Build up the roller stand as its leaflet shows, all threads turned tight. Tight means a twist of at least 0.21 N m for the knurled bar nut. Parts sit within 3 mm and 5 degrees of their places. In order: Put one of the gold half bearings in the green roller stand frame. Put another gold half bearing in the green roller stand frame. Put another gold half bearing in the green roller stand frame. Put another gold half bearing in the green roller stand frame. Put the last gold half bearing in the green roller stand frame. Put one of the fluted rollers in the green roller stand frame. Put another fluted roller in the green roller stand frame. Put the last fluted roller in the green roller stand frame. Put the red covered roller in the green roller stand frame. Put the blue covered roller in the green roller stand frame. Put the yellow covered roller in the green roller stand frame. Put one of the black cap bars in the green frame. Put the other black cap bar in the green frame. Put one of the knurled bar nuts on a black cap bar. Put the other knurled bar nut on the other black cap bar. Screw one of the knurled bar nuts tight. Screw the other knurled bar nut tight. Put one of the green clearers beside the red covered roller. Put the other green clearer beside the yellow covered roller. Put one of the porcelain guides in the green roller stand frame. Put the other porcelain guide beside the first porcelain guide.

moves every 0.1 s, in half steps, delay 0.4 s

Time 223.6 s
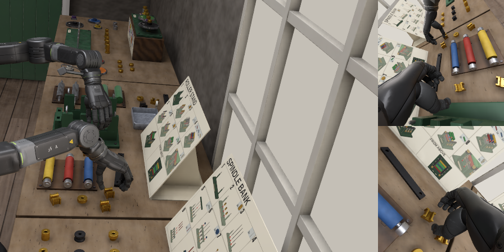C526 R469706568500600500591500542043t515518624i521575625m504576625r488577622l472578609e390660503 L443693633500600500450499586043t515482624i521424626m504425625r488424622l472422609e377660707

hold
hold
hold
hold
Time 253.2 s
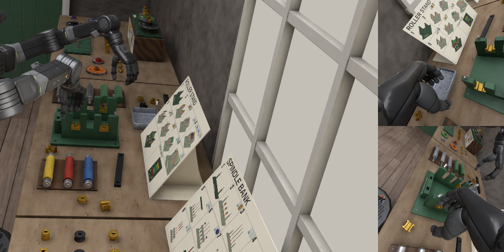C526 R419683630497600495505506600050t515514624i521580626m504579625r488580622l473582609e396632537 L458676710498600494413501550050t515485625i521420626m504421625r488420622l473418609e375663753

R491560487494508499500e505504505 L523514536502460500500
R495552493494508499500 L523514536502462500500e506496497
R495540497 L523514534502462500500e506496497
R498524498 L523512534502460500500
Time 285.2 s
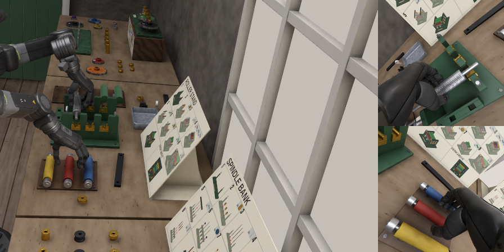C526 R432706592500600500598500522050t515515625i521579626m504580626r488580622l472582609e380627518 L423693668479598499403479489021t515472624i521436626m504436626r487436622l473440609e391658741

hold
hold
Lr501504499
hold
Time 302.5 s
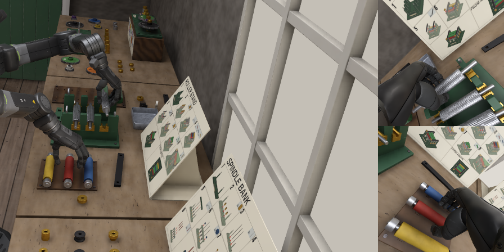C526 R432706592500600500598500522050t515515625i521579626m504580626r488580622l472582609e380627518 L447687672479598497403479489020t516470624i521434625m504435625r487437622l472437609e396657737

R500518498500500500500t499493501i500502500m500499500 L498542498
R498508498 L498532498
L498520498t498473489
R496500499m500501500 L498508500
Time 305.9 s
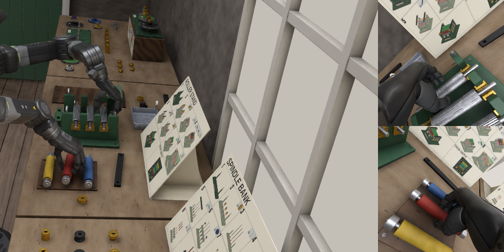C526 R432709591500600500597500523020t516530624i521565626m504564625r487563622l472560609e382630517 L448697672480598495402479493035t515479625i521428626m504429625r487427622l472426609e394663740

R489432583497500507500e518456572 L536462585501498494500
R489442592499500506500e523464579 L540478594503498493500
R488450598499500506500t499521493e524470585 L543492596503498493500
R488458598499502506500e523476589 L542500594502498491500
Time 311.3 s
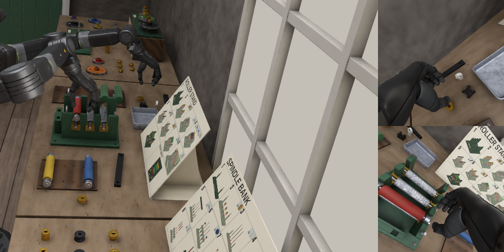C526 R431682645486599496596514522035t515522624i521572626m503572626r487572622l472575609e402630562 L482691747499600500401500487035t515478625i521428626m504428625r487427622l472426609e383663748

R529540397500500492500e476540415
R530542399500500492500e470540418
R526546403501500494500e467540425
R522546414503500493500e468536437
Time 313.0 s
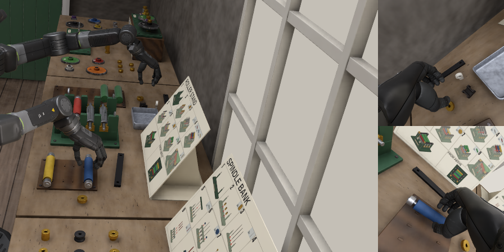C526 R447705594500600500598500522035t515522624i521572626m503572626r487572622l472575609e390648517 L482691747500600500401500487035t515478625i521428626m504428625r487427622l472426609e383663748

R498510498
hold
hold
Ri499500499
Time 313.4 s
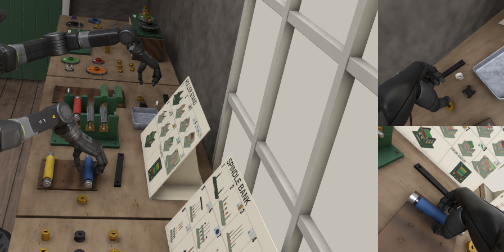C526 R447712594500600500597500522041t515519624i521574626m504575626r487575622l472577609e390652516 L482691747500600500401500487035t515478625i521428626m504428625r487427622l472426609e383663748

hold
Rt500504500i500495500m500496500r500496500l501496500
Rt500509500i500490500m500490500r500491500l501491500
Rt500512500i500489500m500488500r500487500l500488500
Rt501509498i500496499m500497499r500493500l500494500
Rt503523492i500489496m500496497r500497500l500497500
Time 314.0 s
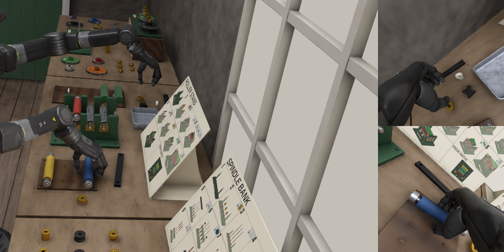C526 R447713594500600500598500522041t515519624i521574625m504575625r487575622l472577609e391653516 L482691748500600500401500487035t515478625i521428626m504428625r487427622l472426609e383663748

Rt505537482i499481492m500492495r501494498
R498496498t505538481i499478492m500490496r501492497
R498486498t504537481i499476491m500488496r501492497l500498500
R500472498t503537482i500475491
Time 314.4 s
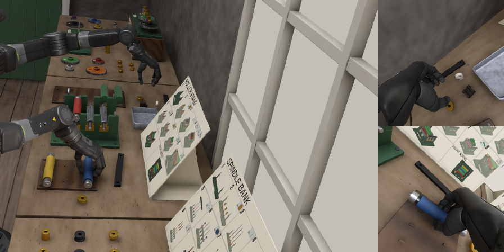C526 R447713594500600500598500522024t515528624i521566625m504566625r487565622l472566609e391653516 L482691748500600500401500487035t515478625i521428626m504428625r487427622l472426609e383663748

R500454498l500498500
R495444495t501536482r500495498
R482430481500502500500t501535483i498477491m501490496e479466488
R469428465500504500500t500532485i498478492m501491497r500495499e464466472
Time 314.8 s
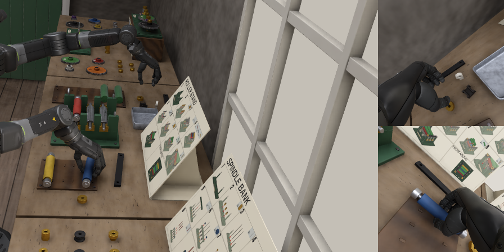C526 R447712594500600500598500522019t517532623i520567625m503565624r488564621l472565609e391653516 L482691747499600500401500487035t515478625i521428626m504428625r487427622l472426609e383663748

R460434451500506500500t500530487i499479493m501492497r501496499e454474462
R457446445500506500500t499529487i501480493e449482457
R462464452t499528488r501495498e457492465
R476474468500502500500i500481493m500492497e471498477
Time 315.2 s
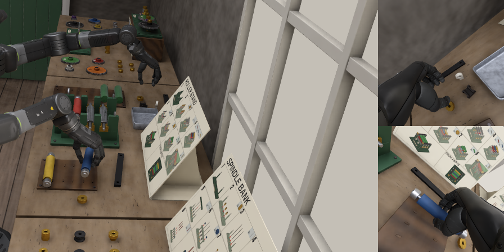C526 R445701592500600500598500521020t517531623i520566625m504565624r487563621l472563609e388648515 L482692748499600500401499487035t515478625i521428626m504428625r487427622l472426609e383664748

R487486484t499527489r500495498e488500490
Re496498499
hold
hold
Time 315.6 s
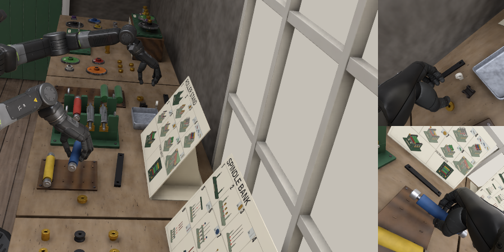C526 R438692582500600500598500518020t517530623i521566625m504565625r488564622l472563609e378644507 L482691747500600500401500487035t515478625i521428626m504428625r487427622l472426609e383663748

B500501500
Rt499529488i499482494m501493497r501496499 B499509500
B498522500
B497536500
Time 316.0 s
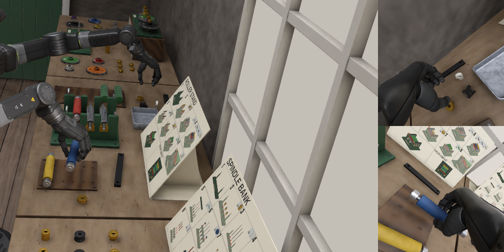C526 R437691581500600500598500517020t516530623i521565625m504565625r487564621l472563609e376644505 L482692748499600500401499487035t515478625i521428626m504428625r487427622l472426609e383663748

B496547500
B495553500
B495553500
B496549500
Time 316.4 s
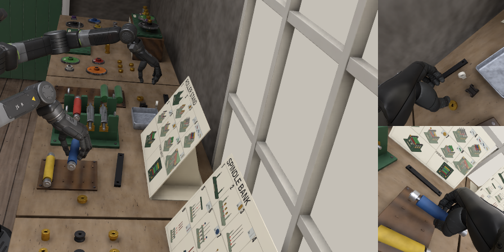C526 R437691585500600501598500517020t515530623i521565625m505565625r488565622l472563609e376644509 L482690752500600501401500487035t515478625i521428626m504428625r487427622l472426609e383663752

B497540500
B498526500
B499512500
hold
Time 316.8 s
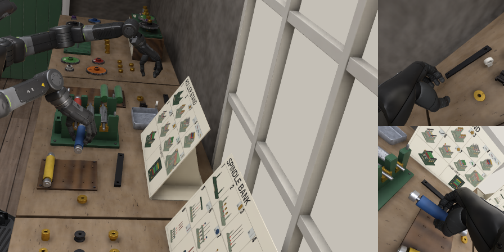C526 R437691609500600500598500518020t515530623i521565625m505565625r488565622l472563609e376644530 L482692776500600500401500487035t515478625i521428626m504428625r487427622l472426609e383663773

Rm500493498r500494498
hold
R497494507500500500500
hold
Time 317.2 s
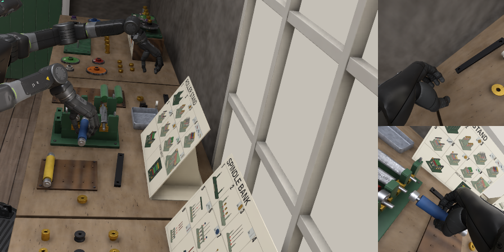C526 R437691619500600500598500518020t515530623i521565625m505565625r488565622l472563609e376644543 L483692786500600500401500487035t515478625i521428626m504428625r487427622l472426609e383663786

hold
R497494496
Rt500528489
hold
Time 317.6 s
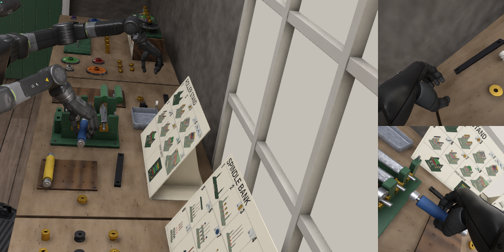C526 R437691618500600500598500517020t515530623i521565625m505565625r488565622l472563609e376644542 L482691785499600500401499487035t515478625i521428626m504428625r487427622l472426609e383663785

hold
R497476507500500502500
R497458515499500504500t500528489i499484495
R497446539499498506500
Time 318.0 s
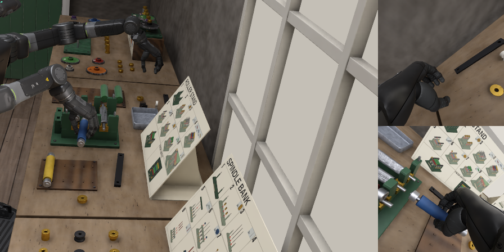C526 R437691618500600500598500517021t515530624i521565625m505565625r488565622l472563609e376644542 L482691785500600500401500487035t515478625i521428626m504428625r487427622l472426609e383663786

R496448566500498508500i499484494m500494498
R496456586498498509500e550456570
R496466596498498509500e553456584
R494478599498498509500e551466588
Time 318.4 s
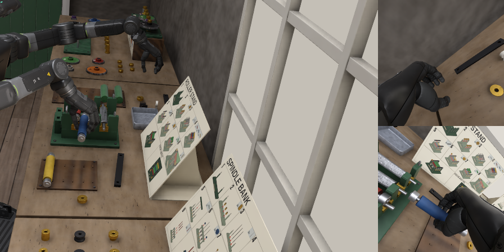C526 R437686620498600500598503517021t515530624i521565625m505565625r488565622l472563609e377642544 L482691785500600500401500487035t515478625i521428626m504428625r487427622l472426609e383663786

R495486601498498509500e550476592
R495496601498498511500e547484595
R496502598500498508500e540490592
R494510595500498508500e536498591
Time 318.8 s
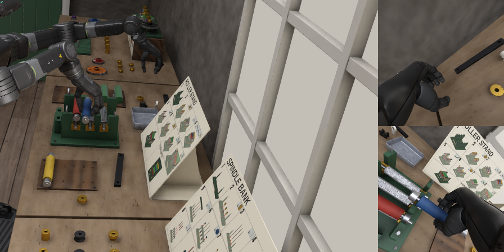C526 R436679639491600498598509519021t515530624i521565625m504565625r488565622l472563609e387633558 L483691785500600500401500487035t515478625i521428626m504428625r487427622l472426609e383663786

R494516585500498508500e530504584
R495526558499500506500e521510559
R497526529500500502500e514514530
R497518507e509512513
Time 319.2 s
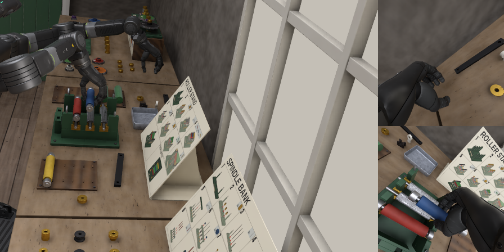C526 R435679660484599496597516520021t515530624i521565625m504565625r488565622l472563609e396629577 L483691785500600500401500487035t515478625i521428626m504428625r487427622l472426609e383663786

Rt501529488i499483494e503504504
R497496496500500500500
hold
hold
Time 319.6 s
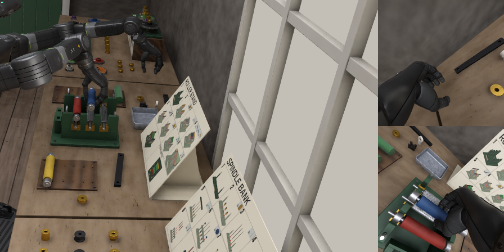C526 R435685671480598495596521521021t515530624i521565625m504565625r488565622l472563609e401631590 L483692785499600500401499487035t515478625i521428626m504428625r487427622l472426609e383664786

R500506498500498500500
R499518496500496500500
R497530496
R497534496
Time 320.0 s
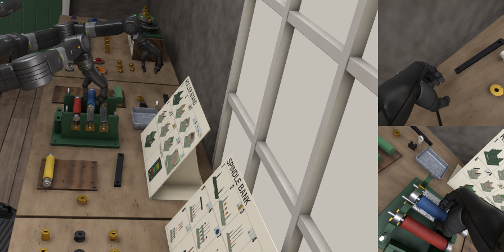C526 R435685671480598495596521521020t515530624i520565625m504565625r488565622l472563609e401632590 L482691785500600500401500487035t515478625i521428626m504428625r487427622l472426609e383663786

R498530498e505512503
R498520498e503504504
R498508498
hold
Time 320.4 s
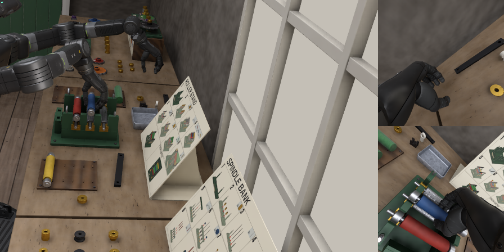C526 R435691671480598495595521522020t515530624i520565625m504565625r488565622l472563609e402634590 L482691785500600500401500487035t515478625i521428626m504428625r487427622l472426609e383663786

R500496498
hold
R498498498t501523492i500487496m500495498r500495498
Rt500508498i500495499m500498500r500498499
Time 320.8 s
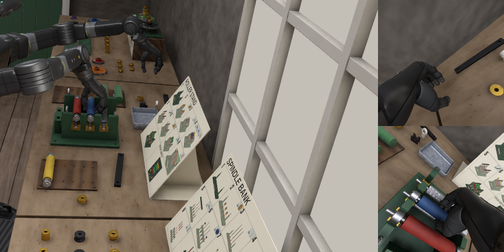C526 R435695671480598495595521522020t515530624i520565625m504565625r487565622l472563609e403636590 L482692785499600500401499487035t515478625i521428626m504428625r487427622l472426609e383663786

Rt500499500i500501500m500501500r500501500l500501500
Rt500499500i500501500m500502500r500502500l500502500
Rt500499500i500502500m500502500r500502500l500503500
Rt500499500i500502500m500503500r500503500l500503500
Rt500494500i500505500m500505500r500506500l500506500
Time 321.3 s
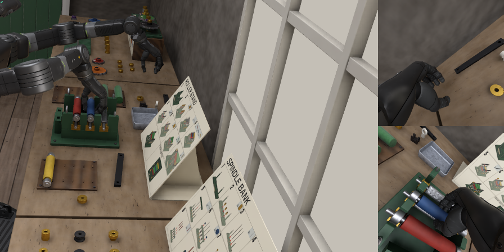C526 R435695671480598495595521522022t515529624i520565625m504565625r487565622l472563609e403636590 L482691785500600500401500487035t515478625i521428626m504428625r487427622l472426609e383663786

Rt500495500i500505500l500508500
Ri500503500
R498498498i501500500
R498496498
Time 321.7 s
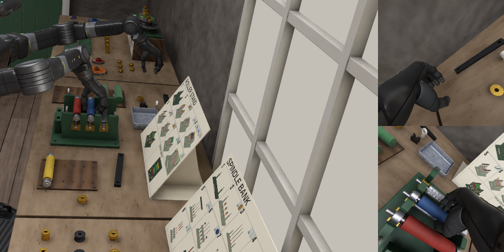C526 R435695671480598495595521522027t515527624i520568625m504568625r487568622l472567609e403636590 L482691785500600500401500487035t515478625i521428626m504428625r487427622l472426609e383663786

R500486498
R504472499
R502456500
R497446494
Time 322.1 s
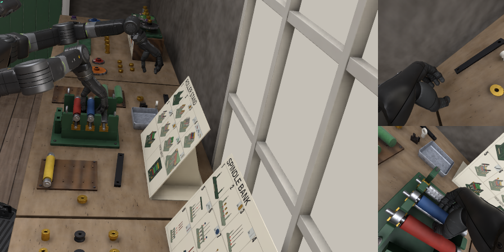C526 R435695671480598495595521522035t515522624i521572625m504572625r487572622l472574609e403636590 L482691785500600500401500487035t515478625i521428626m504428625r487427622l472426609e383663786

R489450465500500498500
R483462432501500496500
R476480407503500493500e466494409
R474492397503500493500e459500400
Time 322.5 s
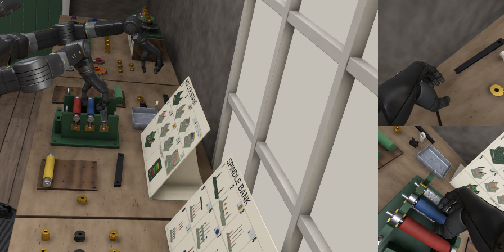C526 R435689671480598495595521522035t515522624i521571625m504572625r487573622l472574609e402634590 L482691785500600500401500487035t515478625i521428626m504428625r487427622l472426609e383663786

R474500393501500494500e453506401
R474504395501500494500
R472510397501500494500
R474512395501500494500
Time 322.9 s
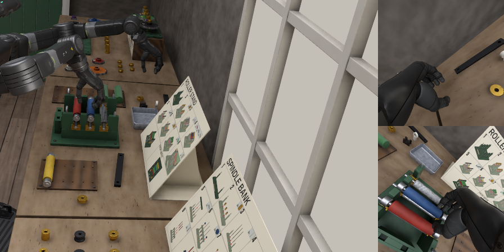C526 R432683657483599496596517523035t515522624i521571625m504572625r487573622l472574609e397631578 L482691785500600500401500487035t515478625i521428626m504428625r487427622l472426609e383663786

R474514395501500494500
R474516395501500494500e419534418
R472520395501500494500
R474524397501502494500
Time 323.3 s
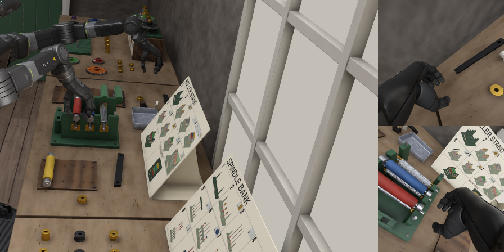C526 R427684635488599497597512523035t515522624i521571625m504572625r487573622l472574609e386634557 L482691785499600500401500487035t515478625i521428626m504428625r487427622l472426609e383663786

R475530399501502494500
R475536403501500494500
R477546409501500494500
R481554424501500494500
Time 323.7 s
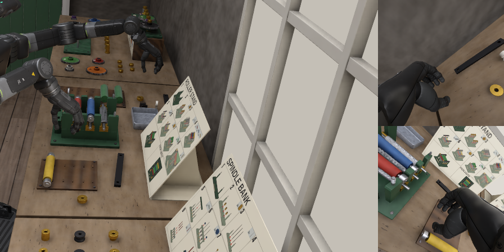C526 R422688613493600499597507523035t515522624i521571625m504572625r487573622l472574609e369643538 L482691785500600500401500487035t515478625i521428626m504428625r487427622l472426609e383663786

R487554452501500494500
R494546477
R497526494
hold
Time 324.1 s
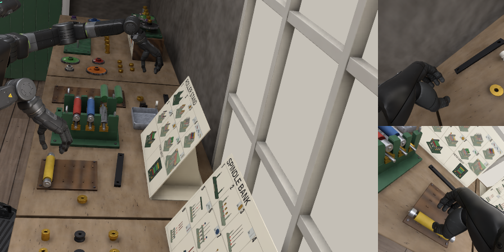C526 R418697594498600500598502522035t515522624i521571625m504572625r487573622l472574609e349655527 L482691785500600500401500487035t515478625i521428626m504428625r487427622l472426609e383663786

hold
hold
R498514498t500497500i500503500m500503500r500503500l500503500
R500530500500502500500
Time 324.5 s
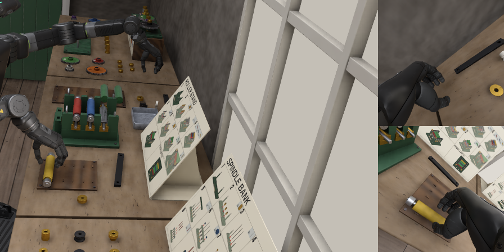C526 R417705589500600500597500522035t515522624i521571625m504572625r487573622l472574609e340661524 L482691785500600500401500487035t515478625i521428626m504428625r487427622l472426609e383663785

R500536500
R498530500
R498518498
hold
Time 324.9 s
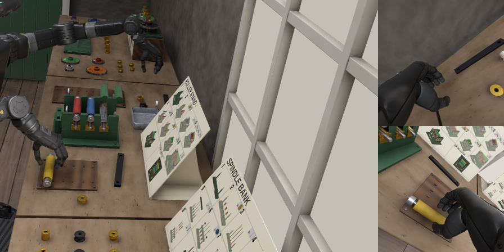C526 R417708589500600500598500522038t515521624i521573625m504573625r487574622l472576609e340661524 L482691785500600500401500487035t515478625i521428626m504428625r487427622l472426609e383663785

hold
R498498500
Rt501503500i500498500m500497500r500497500l500497500
Rt501508500i500492500m500492500r500491500l500492500
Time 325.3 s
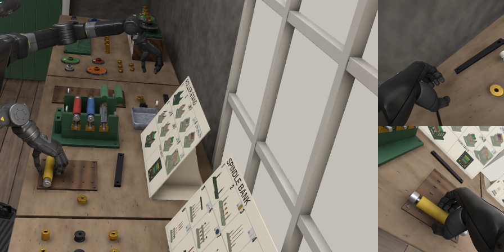C526 R417713589500600500598500521040t514519624i521574625m504575625r487575622l472577609e340663524 L482691785500600500401500487035t515478625i521428626m504428625r487427622l472426609e383663785

Rt500511500i500489500m500488500r500488500l500488500
Rt500507500i500492500m500493500r500495500l500495500
Rt501509498i499496499m500499499r500496500l501496500
Rt503525491i499489496m500496497r501496499
Rt505539481i499480492m500491495r501494498
R498498498t505539481i499479492m500489496r501493498
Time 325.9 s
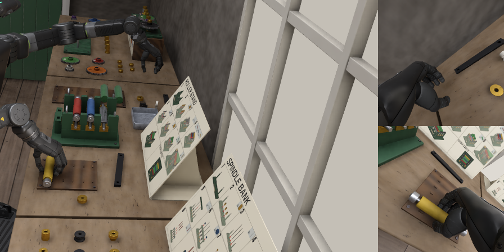C526 R417713589500600500598500521026t515526624i521567625m504567625r487567622l472569609e340663524 L482691785500600500401500487035t515478625i521428626m504428625r487427622l472426609e383663785

R498494498t504539481i499476491m501487496l500498500
R498484498
R500468500t503538481e502486500
R501448504500500500500t502536483i501477492m500489496
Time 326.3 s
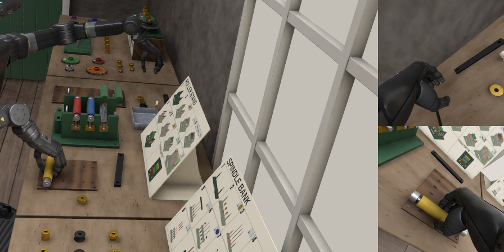C526 R417713589500600500598500521021t516530623i521566625m504566624r487565622l473565609e340663524 L482691785500600500401500487035t515478625i521428626m504428625r487427622l472426609e383663785

R502432512t501533485i501479493m500490496
R511422537499500504500t500531486i500480493
R522422563499500506500t500529488i498482494m500491497
R530430584499500506500t500528489i499483494m500492497r500495499e602436544
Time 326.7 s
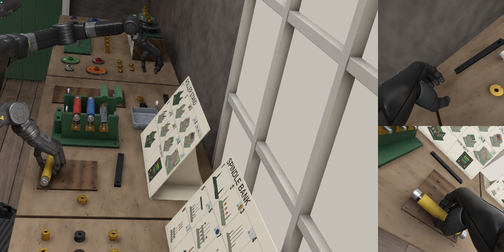C526 R417711589500600500598500521020t517531624i520566625m504565625r488564622l473563609e340662524 L482691785500600500401500487035t515478625i521428626m504428625r487427622l472426609e383663786

R534440591497500507500t499526489e605432551
R534448595497500507500t499526490i500483495e604436564
R533454598499500506500t499525490i499484495m501493497e597444573
R533460600499500504500t499526490m501492497e590452579
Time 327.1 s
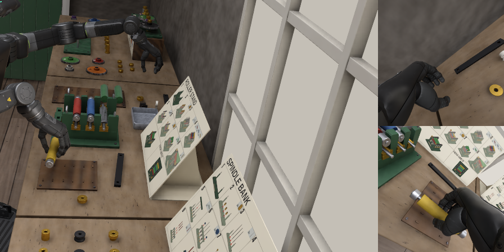C526 R419697596497600500598503521020t517530624i521566625m504565625r488564622l473563609e350655527 L482691785500600500401500487035t515478625i521428626m504428625r487427622l472426609e383663785

R535464599499500504500e584458586
R537466601499500506500e576462591
R536470601499500506500e569468597
R536474601501500504500e559472599
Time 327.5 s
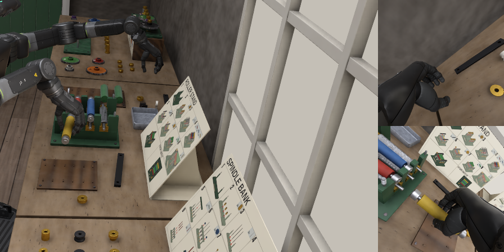C526 R427686616492600498597508521021t517530624i521566625m504565625r487564622l473563609e372642540 L482691785500600500401500487035t515478625i521428626m504428625r487427622l472426609e383663786

R535480599501500504500t498527489i500483494r501494498e554480604
R536482601499500506500e549486609
R536492601499500506500e543494608
R535504599499500504500e537502607
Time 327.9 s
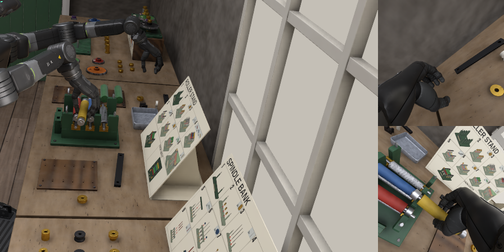C526 R434680638487599497597513521021t517530624i521566625m504565625r487564622l473563609e388633559 L483691785500600500401500487035t515478625i521428626m504428625r487427622l472426609e383663786

R531518588501500504500e531512598
R521532559501500504500
R511536524t498528489
R503520504
